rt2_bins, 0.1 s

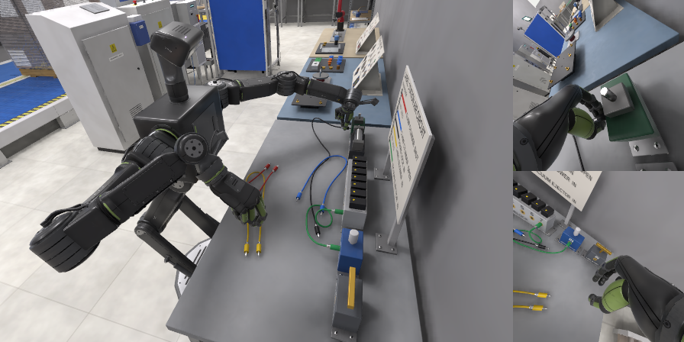R 347 -309 246, 0 0 -100, 100 -7 0, 24, tips 16 27 124, 24 66 125, 6 66 125, -10 40 66, -21 39 59. L 552 535 58, -3 0 -100, 22 -97 0, 8, tips 13 -35 124, 22 -58 126, 6 -59 125, -10 -43 56, -22 -42 51. Base. Camera 542 -733 749, -28 74 -61, 95 30 -8

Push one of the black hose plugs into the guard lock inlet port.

0 128 128 128 128 128 128 190 128 128 128 128 128 128 128 128 128 128 128 128 128 128 128 130 128 128 124 126 128 255 128 128 128 128 128 128 128 128 128 128 128 128 128 128 128 128 128 128
